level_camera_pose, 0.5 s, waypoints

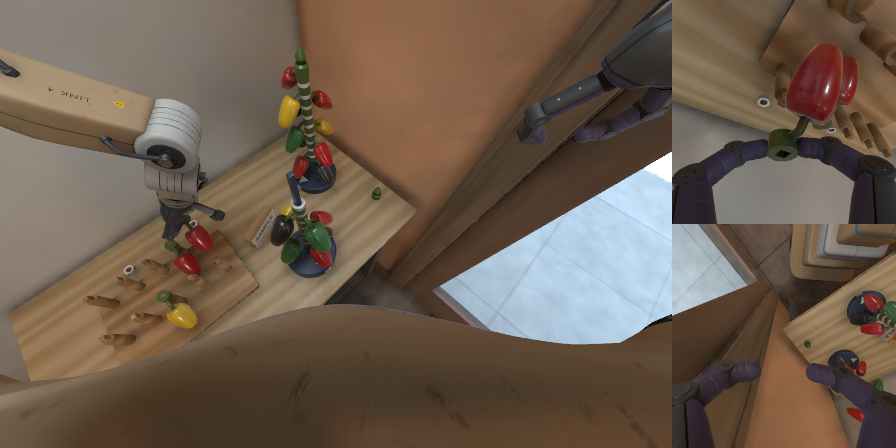R 264 218 222, -1 99 15, -100 0 -9, 39, tips 0 -28 130, 0 27 131. L -365 510 269, -47 88 10, -20 1 -98, 21, tips 0 18 130, 0 -20 130. Base. Camera 1436, 0 89 45, 100 0 0
R566555306499599515400500491039t500500500i500500500 L409628317453588510480501402021t500500500i500500500 B500500500

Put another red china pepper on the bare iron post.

Ri500501500 L418610321467589533429500429006t500488493i500521488
